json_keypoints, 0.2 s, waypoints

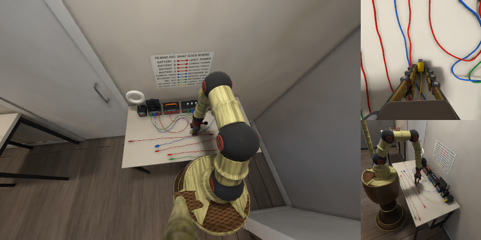R 464 11 21, 0 2 -100, 100 4 0, 25. Base. Head -6 61. Camera 43 185 1051, 48 -5 -88, -11 -99 0
{"arm": {"points": [464.0, 8.7, 140.6, 441.3, 9.6, 20.6, 485.9, 11.5, 20.5]}, "base": [0.0, 0.0, 0.000], "head": [-0.109, 1.065]}

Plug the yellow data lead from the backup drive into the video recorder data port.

{"arm": {"points": [464.2, 8.6, 140.1, 453.9, 10.1, 20.1, 473.9, 10.9, 20.1]}}
